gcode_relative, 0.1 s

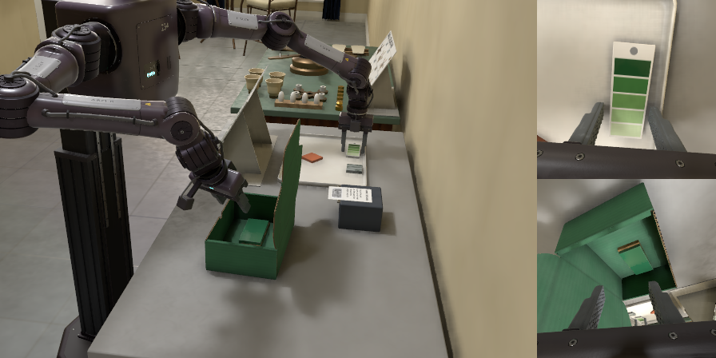R 437 -199 950, 9 58 -81, -98 18 2, 54. L 528 566 803, -1 0 -100, 98 19 -1, 55. Base. Camera 911 -1202 1546, -33 84 -44, 93 37 2

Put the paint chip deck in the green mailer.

T2 G91 G1 X-0.5 Y0.0 Z-0.9
